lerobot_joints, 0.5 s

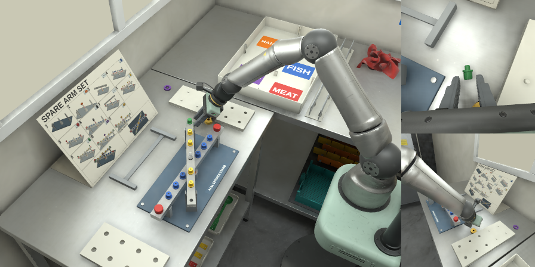R joints 20 43 12 97 -135 -20 97, 685 -43 22, 49 28 -83, 50 -87 0, 26. Torso joints 483. Camera 168 891 1089, 32 -60 -73, -88 -48 0
{"j1.pos": 20.2, "j2.pos": 43.4, "j3.pos": 12.5, "j4.pos": 97.2, "j5.pos": -134.9, "j6.pos": -19.7, "j7.pos": 97.1, "grip.pos": 24, "t1.pos": 483.3}

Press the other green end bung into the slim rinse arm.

{"j1.pos": 19.4, "j2.pos": 45.7, "j3.pos": 12.4, "j4.pos": 95.7, "j5.pos": -134.2, "j6.pos": -18.7, "j7.pos": 96.6, "grip.pos": 0, "t1.pos": 483.4}
